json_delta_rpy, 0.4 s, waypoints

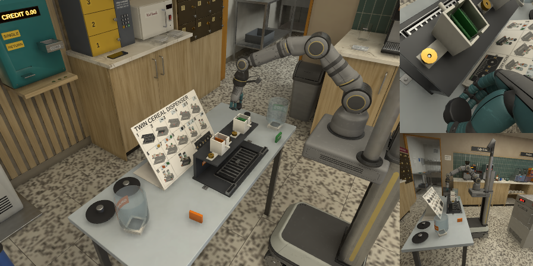R 546 82 195, 8 -46 -89, 12 89 -45, 30, tips 13 18 104, 19 61 106, 3 60 105. Base. Camera -25 1184 887, 48 -66 -57, -81 -59 -1

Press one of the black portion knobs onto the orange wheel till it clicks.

{"arm": {"position": {"x": -41.8, "y": 61.6, "z": 70.0}, "rotation": {"roll": -13.7, "pitch": 8.4, "yaw": 28.4}, "grip": 0.18, "thumb": {"thumb_x": 2.0, "thumb_y": 18.2, "thumb_z": -4.9}, "index": {"index_x": -1.1, "index_y": -13.9, "index_z": -3.2}, "middle": {"middle_x": 0.2, "middle_y": -5.2, "middle_z": -1.4}}, "base": {"forward": -0.2, "left": -0.3, "turn_left": 0.0}}
